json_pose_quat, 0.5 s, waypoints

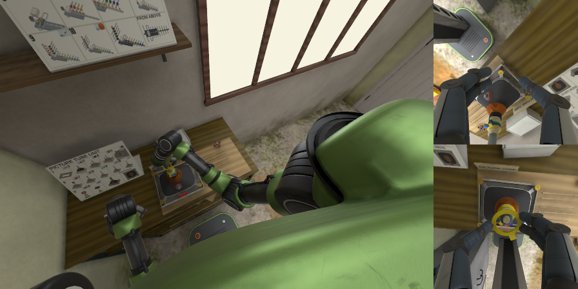R 486 77 1109, 17 3 -98, 18 -98 0, 42, tips 0 -30 145, 12 30 146, -12 29 146. L 349 271 1073, 0 -1 -100, 76 65 0, 46, tips 0 31 145, 12 -31 147, -12 -31 146. Base. Camera 94 -28 1820, 47 -23 -85, -43 -90 0
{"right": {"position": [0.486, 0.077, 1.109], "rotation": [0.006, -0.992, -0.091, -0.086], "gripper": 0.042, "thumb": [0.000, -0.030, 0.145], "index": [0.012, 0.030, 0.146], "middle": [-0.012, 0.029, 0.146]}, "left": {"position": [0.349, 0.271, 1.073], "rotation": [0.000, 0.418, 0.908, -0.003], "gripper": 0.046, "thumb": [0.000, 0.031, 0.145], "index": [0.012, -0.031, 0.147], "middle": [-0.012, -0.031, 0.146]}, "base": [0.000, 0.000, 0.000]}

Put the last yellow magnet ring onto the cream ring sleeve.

{"right": {"position": [0.485, 0.078, 1.079], "rotation": [0.001, -0.992, -0.087, -0.093], "gripper": 0.028, "thumb": [0.000, -0.019, 0.142], "index": [0.012, 0.022, 0.145], "middle": [-0.012, 0.022, 0.144]}, "left": {"position": [0.349, 0.270, 1.073], "thumb": [0.000, 0.032, 0.145]}}
